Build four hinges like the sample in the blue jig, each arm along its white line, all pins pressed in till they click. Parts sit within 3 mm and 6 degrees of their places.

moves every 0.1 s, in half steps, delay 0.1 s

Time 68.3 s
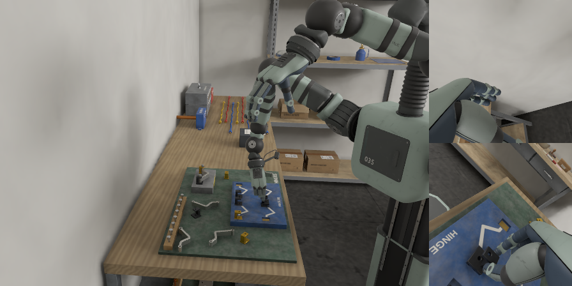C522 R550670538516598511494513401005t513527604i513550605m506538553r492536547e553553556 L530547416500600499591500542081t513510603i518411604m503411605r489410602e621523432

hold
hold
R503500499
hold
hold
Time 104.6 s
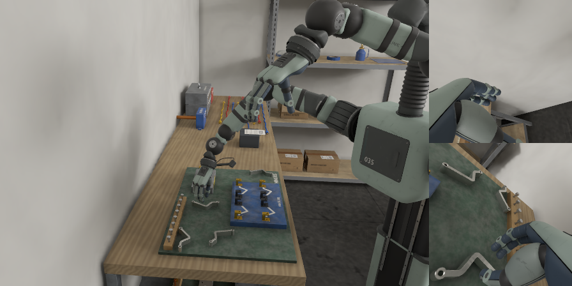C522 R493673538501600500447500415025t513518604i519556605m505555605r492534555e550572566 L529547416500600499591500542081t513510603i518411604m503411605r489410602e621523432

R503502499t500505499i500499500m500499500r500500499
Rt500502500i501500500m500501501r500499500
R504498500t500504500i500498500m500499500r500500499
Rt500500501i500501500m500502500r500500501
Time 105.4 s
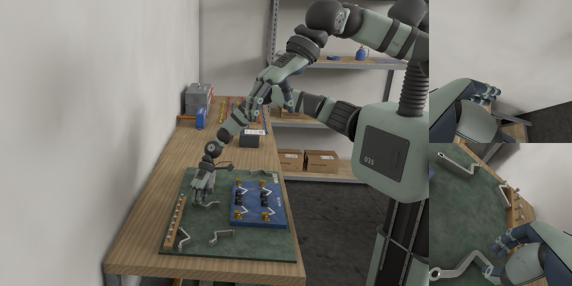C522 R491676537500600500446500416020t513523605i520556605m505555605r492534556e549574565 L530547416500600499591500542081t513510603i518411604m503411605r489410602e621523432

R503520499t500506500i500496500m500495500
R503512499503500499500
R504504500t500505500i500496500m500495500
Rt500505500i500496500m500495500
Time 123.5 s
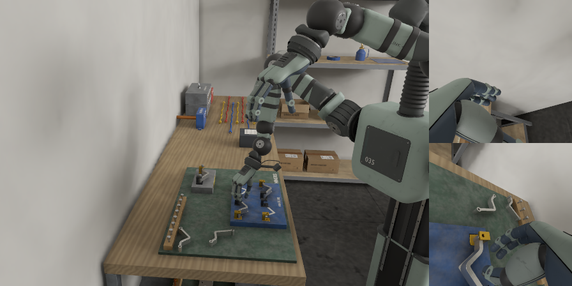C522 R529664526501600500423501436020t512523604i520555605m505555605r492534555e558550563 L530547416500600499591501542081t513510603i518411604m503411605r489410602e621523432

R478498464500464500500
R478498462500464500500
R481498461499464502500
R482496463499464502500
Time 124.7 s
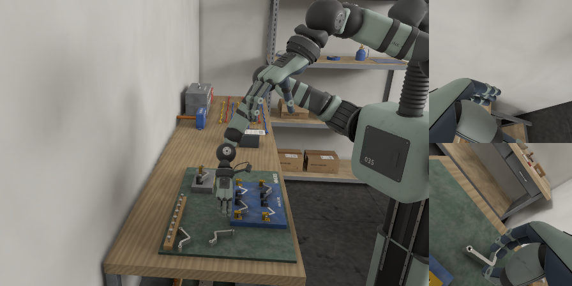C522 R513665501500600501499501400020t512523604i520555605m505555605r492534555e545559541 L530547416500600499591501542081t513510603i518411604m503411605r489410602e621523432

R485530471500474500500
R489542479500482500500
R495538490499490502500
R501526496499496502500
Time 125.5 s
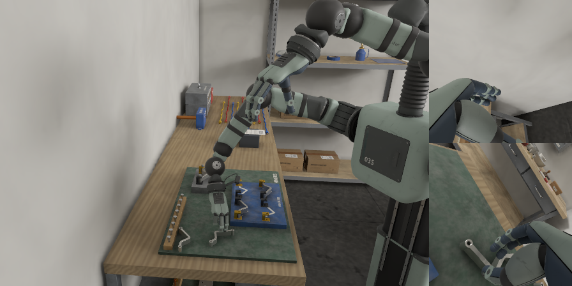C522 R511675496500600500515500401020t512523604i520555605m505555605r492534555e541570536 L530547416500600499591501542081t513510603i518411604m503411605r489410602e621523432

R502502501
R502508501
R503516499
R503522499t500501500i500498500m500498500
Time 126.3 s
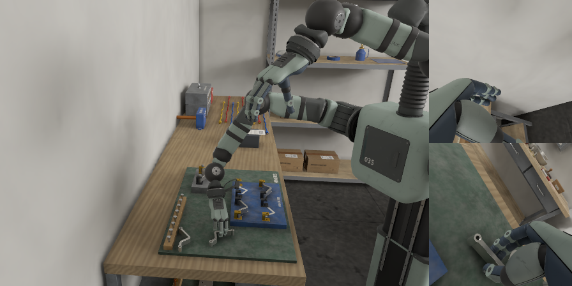C522 R510680496501600500515500401012t513526604i520550606m505551605r492534555e540575535 L530547416500600499591500542081t513510603i518411604m503411605r489410602e621523432

Rt500504500i500494500m500495500
Rt500504500i500494499m500495500
Rt500499500i499499499m500495500
Rt500504499i499497499m500499499
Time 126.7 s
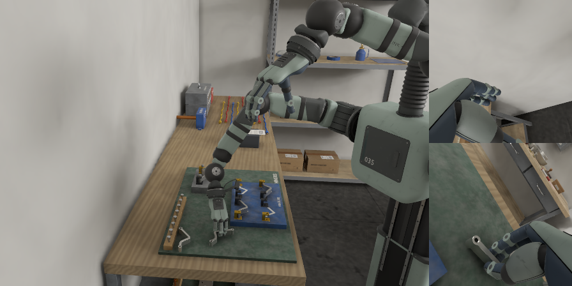C522 R510680496501600500515500401005t513528605i521545606m505546606r492534555e540575535 L530547416500600499591501542081t513510603i518411604m503411605r489410602e621523432

Rt501509497i498496498m500498497r500500498
Rt501512496i499495498m500497497
Rr500500497
Rt501510497i499494498
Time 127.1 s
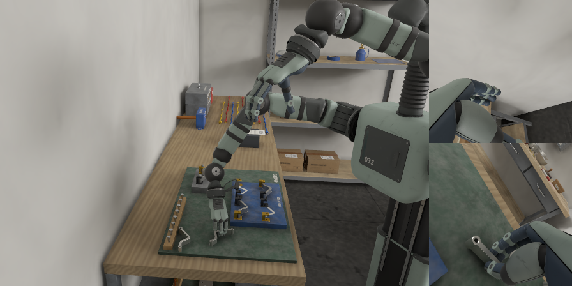C522 R510680496501600500515500401003t512529604i520545605m505546605r492534554e540575535 L530547416500600499591500542081t513510603i518411604m503411605r489410602e621523432

R503496499r500500498
R504482500m499496498r500500498
R504466500500502500500
R505444504500508500500r500500498
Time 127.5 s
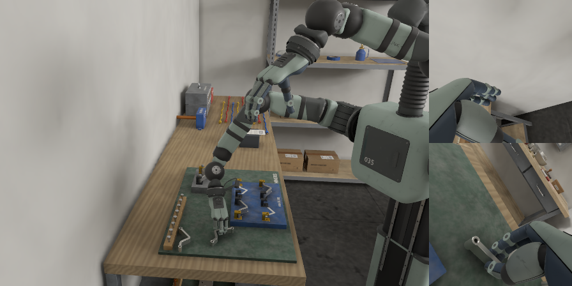C522 R510678496501600500515500401003t512530604i520544605m505546605r492534551e540574536 L529547416500600499591500542081t513510603i518411604m503411605r489410602e621523432

R506428513500514500500
R507438520500524500500m500495498r500500498
R509462527500532500500
R507482533500536500500
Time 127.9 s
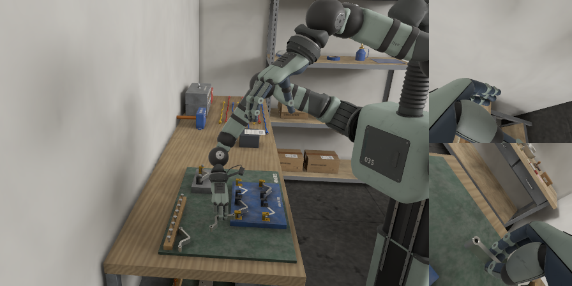C522 R511666500501600500500500400003t512530604i520544605m505546605r492534549e544562540 L530547416500600499591501542081t513510603i518411604m503411605r489410602e621523432

R507494533500536500500r500501499
R507498533500536500500e512490535
R507498533500538500500e514492537
R509498533500538500500
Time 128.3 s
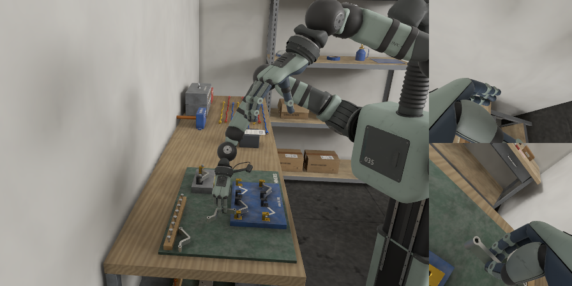C522 R512665507501600500472500404003t512530604i520544605m505546605r492535548e547557547 L529547416500600499591500542081t513510603i518411604m503411605r489410602e621523432

R511498532500536500500t502510497r500501499
R511498532500536500500
R511498532500538500500
R514498535500538500500
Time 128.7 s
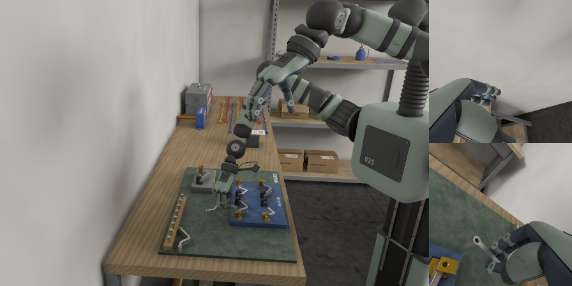C522 R513665515501600500446500416003t512530604i520544606m505546605r492536547e551555554 L530547416500600499591501542081t513510603i518411604m503411605r489410602e621523432

R516496536500536500500
R520498538500538500500
R520498538500538500500
R520498538500538500500
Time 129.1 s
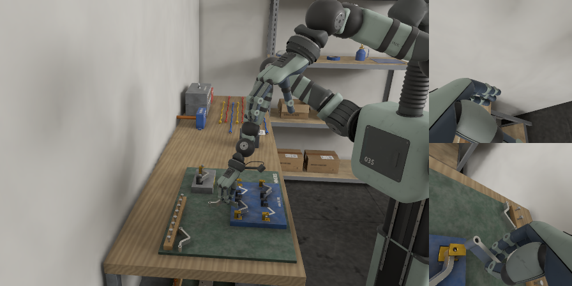C522 R517665523501600499425500434003t512530604i520544606m505546605r492536547e554553559 L530547416500600499591500542081t513510603i518411604m503411605r489410602e621523432

R518498537500536500500
R519498535500536500500
R520498538502538501500
R520498538502538501500
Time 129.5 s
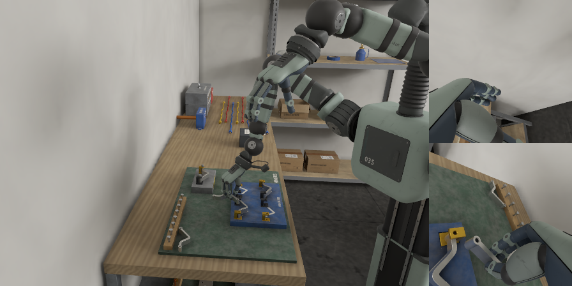C522 R520665531501600499409500458003t512530604i520544606m505546605r492536547e557551563 L530547416500600499591500542081t513510603i518411604m503411605r489410602e621523432

R520498538500538500500
R518498537500538500500
R519498535501536498500
R522498536501538498500
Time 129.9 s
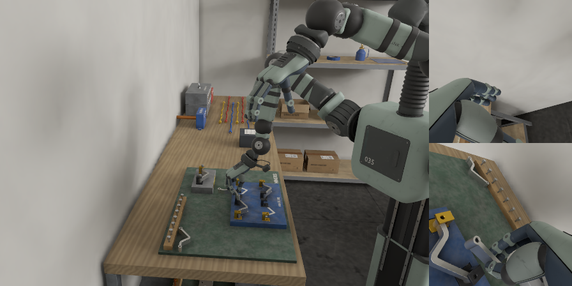C522 R523665540501600499401500486003t512530604i520544606m505546605r492536547e559549564 L530547416500600499591500542081t513510603i518411604m503411605r489410602e621523432

R526498533500538500500
R528498532500536500500
R530498533500538500500
R530498533502538501500e492498482
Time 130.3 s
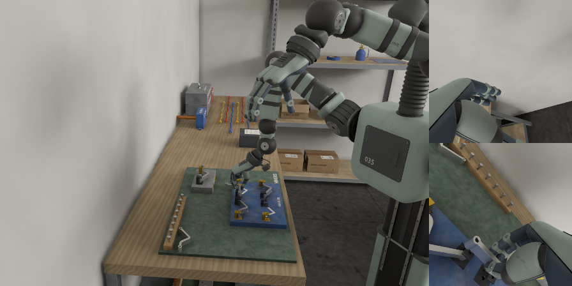C522 R529665548501600498402501518003t512530604i520544606m505546605r492536547e558547561 L530547416500600499591500542081t513510603i518411604m503411605r489410602e621523432

R530498535502538501500e490498477
R530498533500538500500
R530498533500538500500
R528504532500536500500
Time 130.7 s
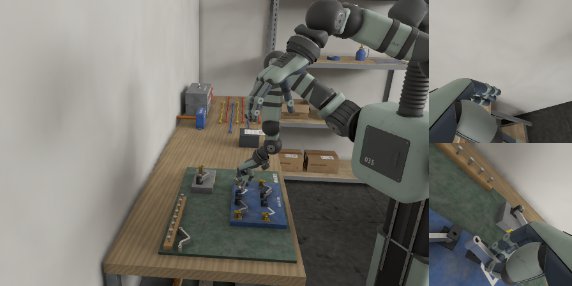C522 R535665556500600499411501545003t512530604i520544606m505546605r492536547e556547555 L530547416500600499591500542081t513510603i518411604m503411605r489410602e621523432

R525510529500534500500
R522520521500526500500
R516528515500518500500
R508532507
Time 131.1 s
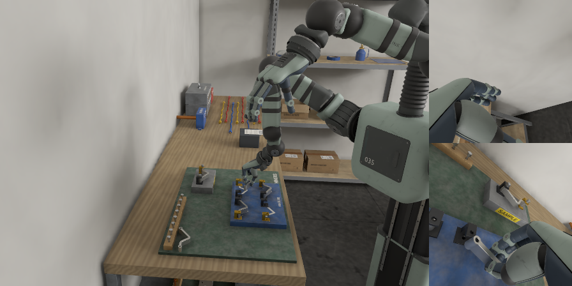C522 R539668561500600499420501560003t512530604i520544606m505546605r492536547e552550551 L530547416500600499591500542081t513510603i518411604m503411605r489410602e621523432

R503532503
R502524501
R504514500
R503504499
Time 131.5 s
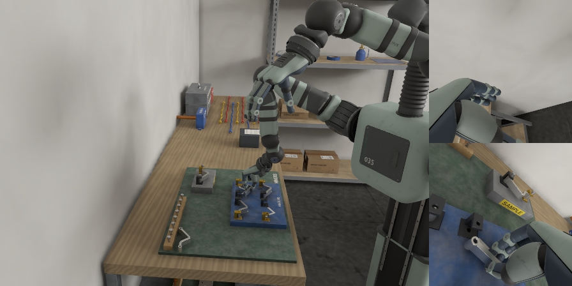C522 R540675561500600498422501562003t512529604i520544606m505546605r492536547e548558550 L529547416500600499591500542081t513510603i518411604m503411605r489410602e621523432

R503500499t502510497i499495499r500501500
hold
hold
R498500499500502500500
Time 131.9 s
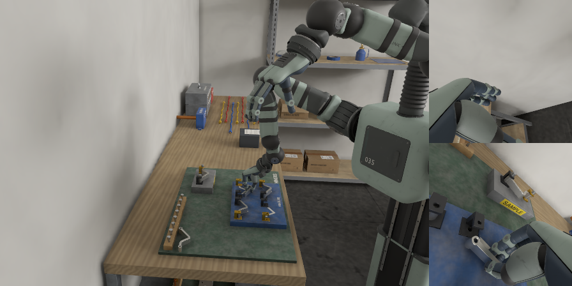C522 R540675561500600499422501562003t513529604i521544606m505545605r492536547e547559550 L530547416500600499591501542081t513510603i518411604m503411605r489410602e621523432

R494500500
R487500499
R484500498500502500500
R484500498
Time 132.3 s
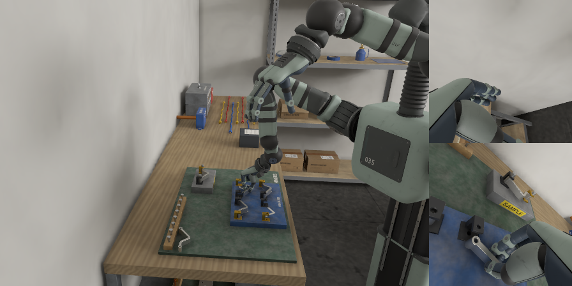C522 R538675561500600499422501563003t513529604i521544606m505545605r492537547e547559549 L530547416500600499591501542081t513510603i518411604m503411605r489410602e620523432

R484500498
R487498499
R491500501t501508498i499496499m500497499
R496498500t500503499i500499499m500499499
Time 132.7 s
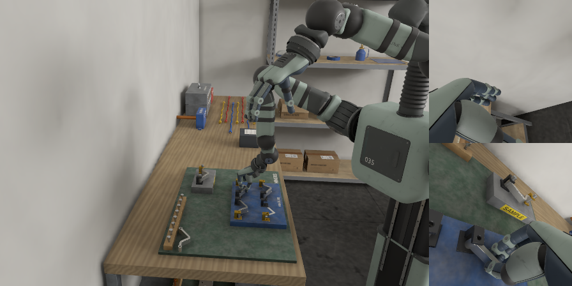C522 R534675561500600499423501563003t513529604i521544606m505545605r492537547e547558549 L530547416500600499591500542081t513510603i518411604m503411605r489410602e620523432

Rt500499500i500501500m500501500
hold
Ri500502500m500501500
Rt501500500i500504501m500502500
Rt501498500i501508501m500504500
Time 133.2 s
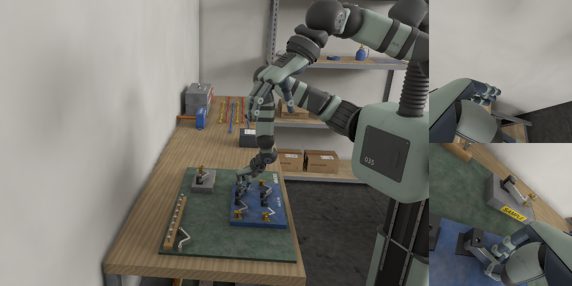C522 R533675561500600499423501563006t512526605i520543606m505546605r492537547e547558548 L530547416500600499591500542081t513510603i518411604m503411605r489410602e621523432

Rt501494499i500512499m500508500r500499502
Ri500513498r500498505
Rt500497500i500508499r500498505
Rt499500500i500503499r500498505
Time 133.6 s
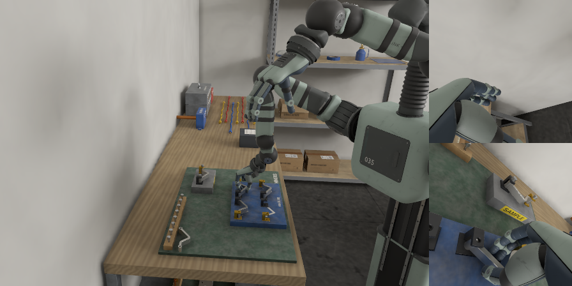C522 R534675561500600499423501563020t513522604i520554605m505553605r492535550e547558548 L530547416500600499591500542081t513510603i518411604m503411605r489410602e621523432

R503496499i500501500m500502500r500499504
R503484499500498500500t500502500i500500499
R503472499500496500500
R498468495500490500500r500500501
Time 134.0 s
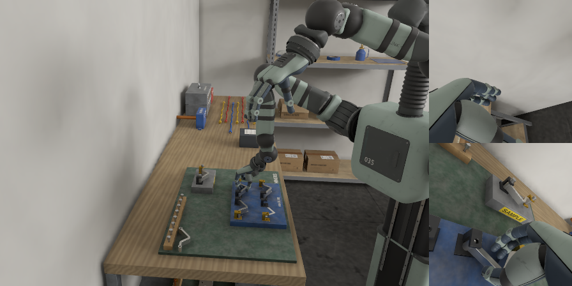C522 R533672561501600499422501562021t513523604i520556605m505556605r492534555e549555549 L529547416500600499591500542081t513510603i518411604m503411605r489410602e621523432

R490468492502482501500
R485476488502474501500
R482486485500468500500
R480490486500466500500
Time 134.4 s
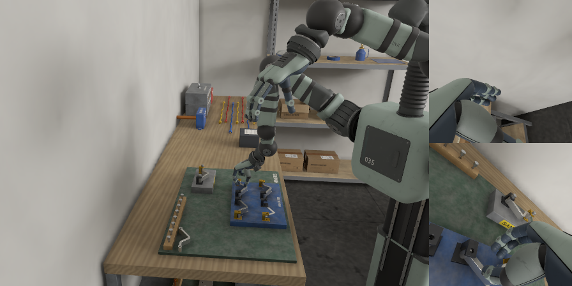C522 R530667559501600499412501547020t513523604i520556605m505556605r492533555e554549553 L530547416500600499591500542081t513510603i518411604m503411605r489410602e621523432

R478490485499464502500
R479488483499464502500
R480488484502464501500
R479488483502464501500
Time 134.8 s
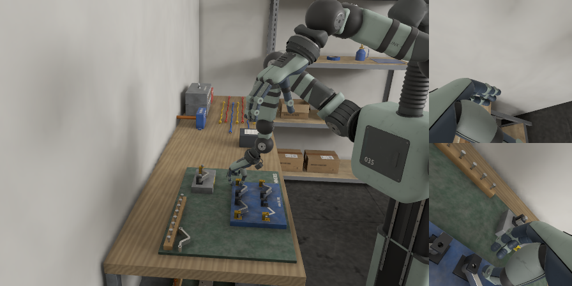C522 R525665556500600499403500526020t513523604i520556605m505556605r492533555e557548558 L530547416500600499591500542081t513510603i518411604m503411605r489410602e621523432

R480488484501464503500
R482488485499466502500e511502521
R483490487500470500500e507502515
R486492491502478501500
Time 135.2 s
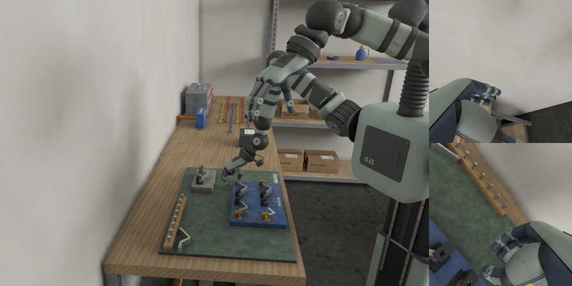C522 R520663553500600500400500497020t513523604i520556605m505556605r492533555e560547563 L530547416500600499591500542081t513510603i518411604m503411605r489410602e621523432

R494496493500486500500
hold
R503498499500498500500
hold
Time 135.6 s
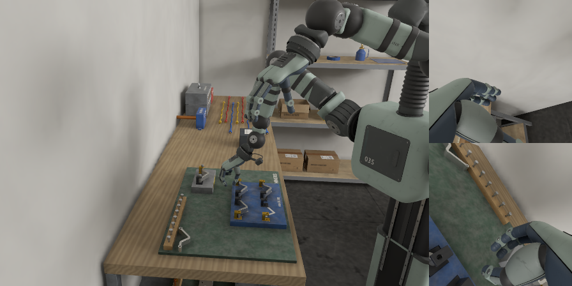C522 R519663552500600500400500491020t513523604i520556605m505556605r492534555e560547563 L530547416500600499591500542081t513510603i518411604m503411605r489410602e621523432

hold
B500504500
B500517500
B500533500
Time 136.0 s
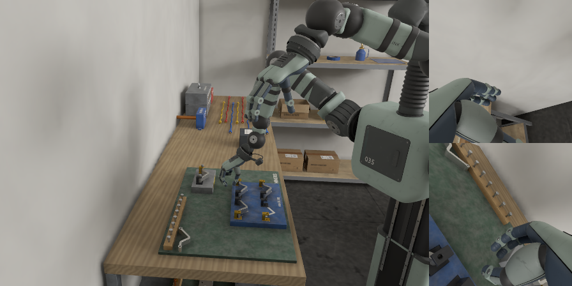C522 R519663551500600500400500490020t513523604i520556605m505556605r492533555e560547563 L530547416500600499591500542081t513510603i518411604m503411605r489410602e621523431

B500543500
B500547500
B500542500
R500500504 B500528500
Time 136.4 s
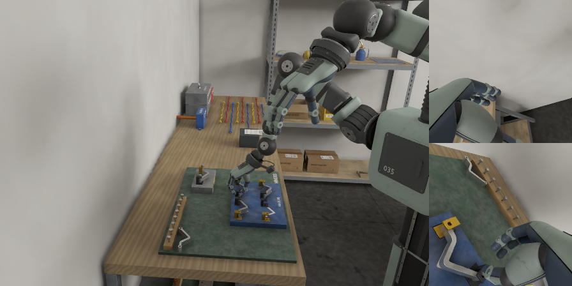C522 R529662530499600501400499490020t513523604i520556605m505556605r492533555e569547543 L540547393499600500591501542081t513510603i518411604m503411605r489410602e630523411

hold
hold
hold
hold
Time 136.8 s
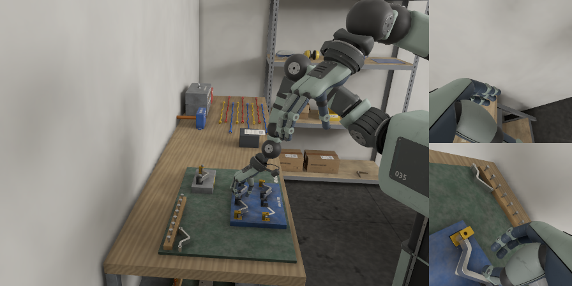C522 R529663531500600500400500491020t513523604i520556605m505556605r492533555e571548542 L539547396500600499591500542081t513510603i518411604m503411605r489410602e631523410

hold
hold
hold
hold
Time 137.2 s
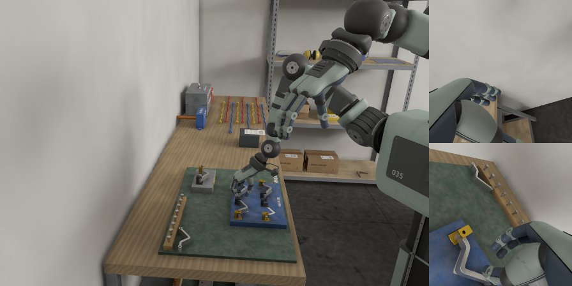C522 R530662529500600501400500490020t513523604i520556605m505556605r492534555e571547541 L541547392500600500591501542081t513510603i518411604m503411605r489410602e631523409

hold
hold
R490500492500496500500
R478502474500492500500
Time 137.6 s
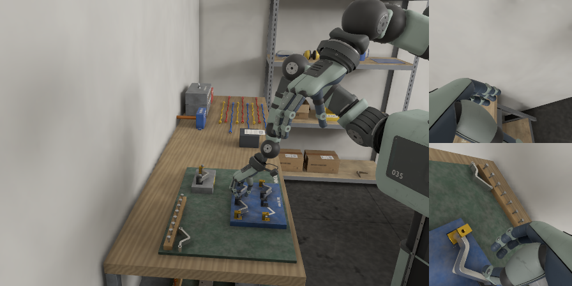C522 R528663530500600500401500489020t513523604i520556605m505556605r492533555e570547541 L540547395500600499591500542081t513510603i518411604m503411605r489410602e631523410

R458506458500486500500
R436512448499480502500
R423516443499476502500
R421518442499476502500
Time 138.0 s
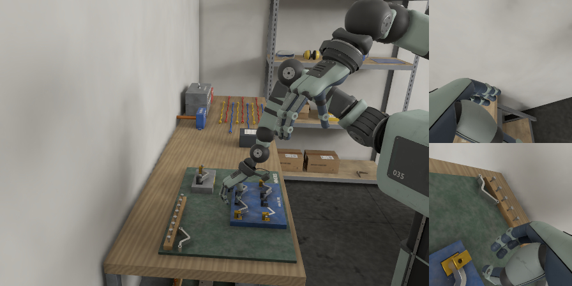C522 R515666519500600500403500475020t513523604i520556605m505556605r492533555e564553535 L540547394500600499591501542081t513510603i518411604m503411605r489410602e631523410

R420516440499476502500
R421516438499476502500
R422514436499474502500
R423514438499474502500
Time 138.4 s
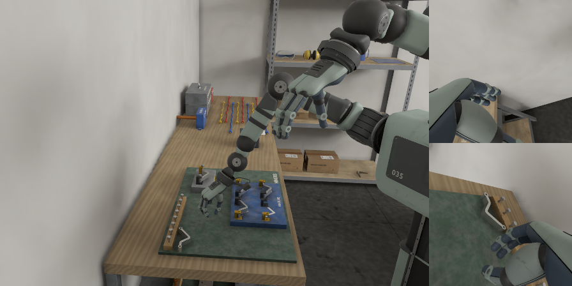C522 R499670507499600499408499460020t513523604i520556605m505556605r492534555e557560528 L540547394500600499591501542081t513510603i518411604m503411605r489410602e631523410

R424514441499476502500
R431514446499478502500
R448512461499484502500
R469510475499490502500
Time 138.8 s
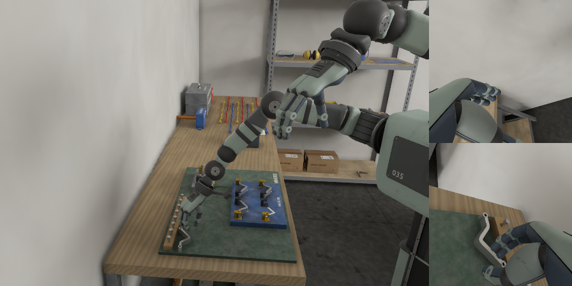C522 R482675493500600498418499443020t513523604i520556605m505556605r492534555e551576518 L540547394500600499591500542081t513510603i518411604m503411605r489410602e631523410

R485504488
L507498498
hold
hold
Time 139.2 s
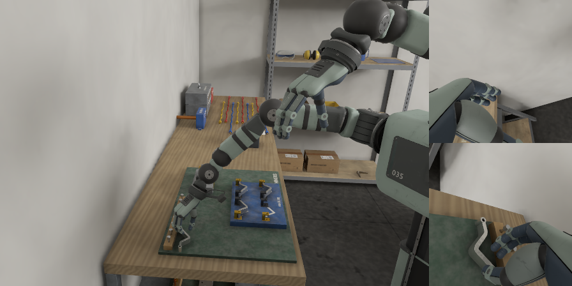C522 R480676492499600498419498442020t513523604i520556605m505556605r492534555e550579516 L540547394500600499591501542081t513510603i518411604m503411605r489410602e631523410

R503500497501500503500
R505504493503500503500
R505512493
R505518498t500501500m500499500
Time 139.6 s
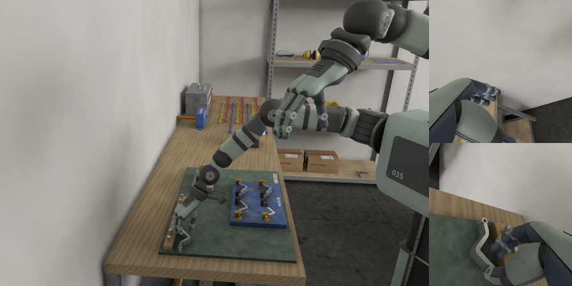C522 R480677491498600499419498442020t513523604i520556605m505556605r492534555e550580515 L540547394500600499591500542081t513510603i518411604m503411605r489410602e631523410

R504520501t500504500i500497500m500496500
R502514501
R503506499t500504500m500496500
Rt500504500i500497500m500496500
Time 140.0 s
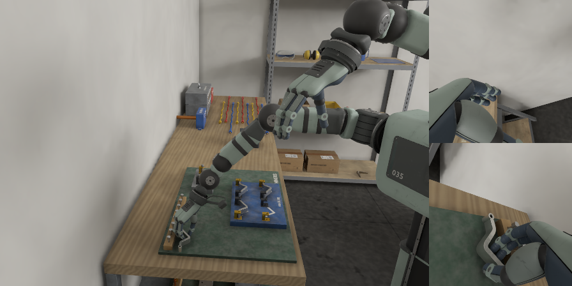C522 R480681491498600499419498442013t513527604i520553605m505552605r492534555e550583515 L540547394500600499591500542081t513510603i518411604m503411605r489410602e631523410

Rm500496500
Rt500504500i500497500m500496500
Rt500504500i500497500m500496500
Rt500504500m500496500
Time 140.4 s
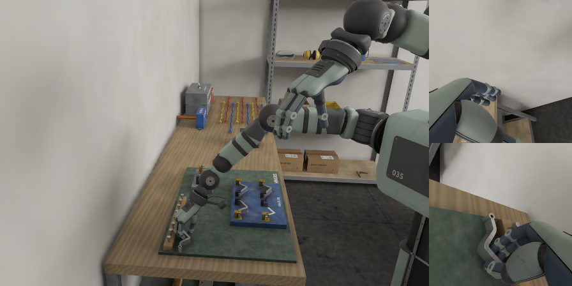C522 R480681491498600499419498442006t513530605i520550605m505548605r492534555e550583515 L540547394500600499591501542081t513510603i518411604m503411605r489410602e631523410

Rt500499500i500497501m500501500
Ri500497501
Ri500496500
Ri500494500
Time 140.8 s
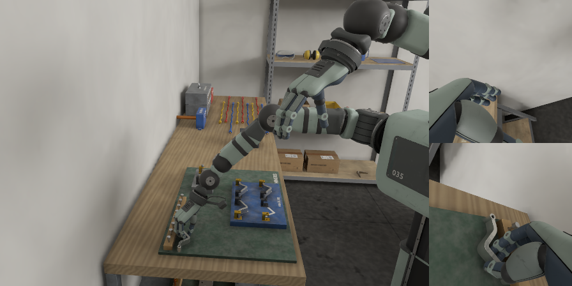C522 R480681491498600499419498442007t513529605i520548606m505549605r492534555e550583515 L540547394500600499591501542081t513510603i518411604m503411605r489410602e631523410

Rt500505499i499497499m500498499
Rt500510497i499497498m500496498r500500498
Rt501513496i498496497m500495498
Rt501511497r500500497
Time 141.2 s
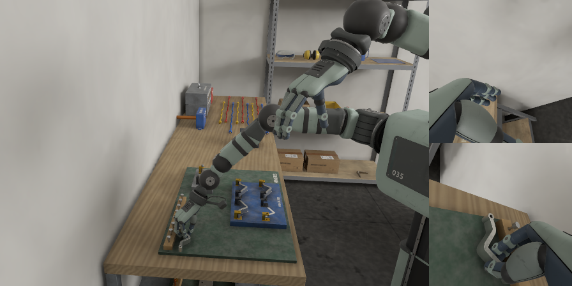C522 R480681491498600499419498442004t512530604i520546606m505547604r492534554e550583515 L540547394500600499591500542081t513510603i518411604m503411605r489410602e631523410

R505496498t502511497i499494498m500495499
Ri499493498r500500498
Rr500500498
R503498499
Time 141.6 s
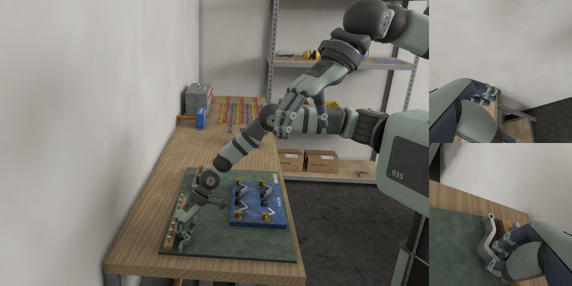C522 R481681491498600499419498442003t513531605i520546606m506547605r492534551e550583515 L540547394500600499591500542081t513510603i518411604m503411605r489410602e631523410

R503490499m499495498r500500498
R504476500
R514454503r500500498
R530432511500502500500
